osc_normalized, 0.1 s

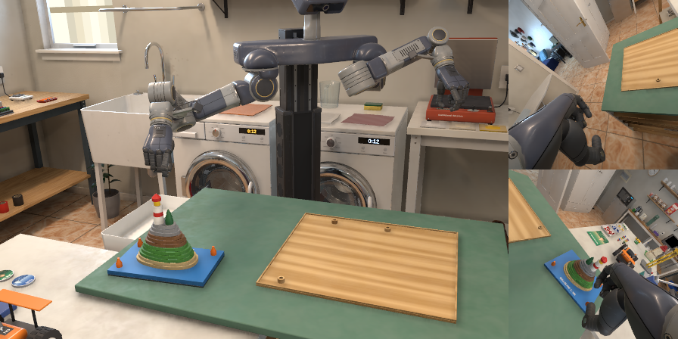R 437 -585 202, 0 0 -100, 97 -25 0, 17, tips 17 25 106, 17 69 108, 6 43 74, -10 40 66, -21 39 59. L 424 298 303, -1 -1 -100, -100 0 1, 22, tips 17 -21 107, 17 -72 108, 7 -44 74, -10 -40 66, -22 -39 59. Base. Camera 1742 -679 657, -91 24 -33, 26 96 -3

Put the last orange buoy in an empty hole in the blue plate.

[-0.047, -0.027, -0.004, 0.008, -0.006, -0.046, 0.64, 0.000, 0.000, 0.000, 0.000, 0.000, 0.000, 0.000, 0.000, 0.000, 0.000, 0.000, 0.000, 0.000, 0.000, 0.000, 0.000, 0.000, 0.000, 0.000, 0.000, 0.000, 0.53, 0.000, 0.000, 0.000, 0.000, 0.000, 0.000, 0.000, 0.000, 0.000, 0.000, 0.000, 0.000, 0.000, 0.000, 0.000, 0.000, 0.000, 0.000]
